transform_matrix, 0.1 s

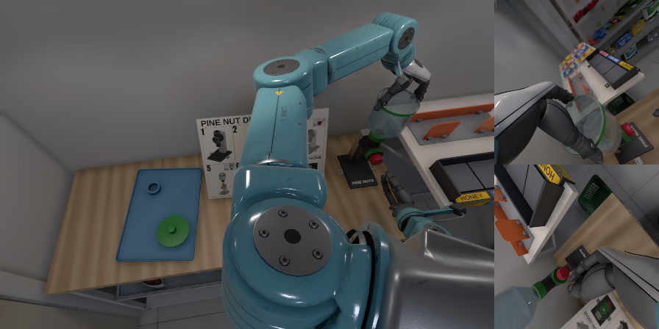R 463 28 190, 85 53 8, 23 -22 -95, 5, tips 15 37 125, 21 57 126, 4 56 125. L 596 78 341, 0 0 -100, -59 81 0, 96, tips 17 12 123, 21 -106 124, 4 -102 126. Base. Camera -25 243 836, 50 23 -84, 37 -93 -3
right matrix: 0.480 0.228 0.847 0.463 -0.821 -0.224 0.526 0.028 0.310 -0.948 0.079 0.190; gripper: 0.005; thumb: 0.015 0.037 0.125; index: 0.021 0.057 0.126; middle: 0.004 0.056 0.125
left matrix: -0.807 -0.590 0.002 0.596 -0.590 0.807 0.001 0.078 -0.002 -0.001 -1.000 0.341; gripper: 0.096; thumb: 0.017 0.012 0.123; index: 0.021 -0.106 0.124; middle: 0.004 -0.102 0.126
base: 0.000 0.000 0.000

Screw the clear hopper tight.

right matrix: 0.481 0.228 0.847 0.463 -0.820 -0.224 0.526 0.028 0.309 -0.948 0.079 0.189; middle: 0.004 0.057 0.125
left matrix: -0.945 -0.328 0.002 0.595 -0.328 0.945 0.000 0.081 -0.002 -0.001 -1.000 0.338; gripper: 0.084; thumb: 0.014 0.003 0.125; index: 0.021 -0.099 0.126; middle: 0.005 -0.099 0.126
